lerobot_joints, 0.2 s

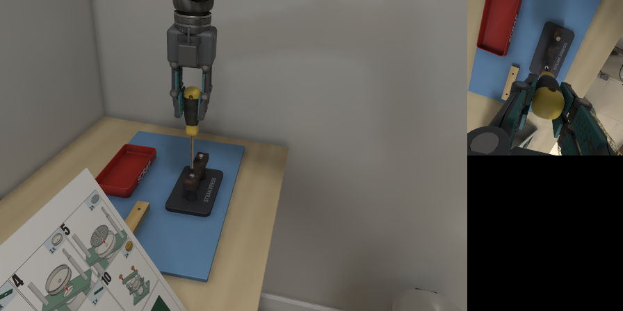R joints 159 0 -14 97 5 -62 51, 717 -343 1059, 1 -1 -100, -91 -40 -1, 31. Torso joints 454. Base. Camera 346 209 1360, 38 -76 -53, -88 -48 7
{"j1.pos": 159.4, "j2.pos": -0.1, "j3.pos": -13.5, "j4.pos": 97.1, "j5.pos": 5.2, "j6.pos": -62.4, "j7.pos": 51.2, "grip.pos": 28, "t1.pos": 454.2, "forward.pos": 0.0, "left.pos": 0.0, "turn_left.pos": 0.0}

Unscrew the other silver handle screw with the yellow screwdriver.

{"j1.pos": 160.6, "j2.pos": 7.1, "j3.pos": -7.3, "j4.pos": 98.1, "j5.pos": -4.3, "j6.pos": -61.7, "j7.pos": 31.5, "grip.pos": 19, "t1.pos": 453.7, "forward.pos": 0.0, "left.pos": 0.0, "turn_left.pos": 0.0}
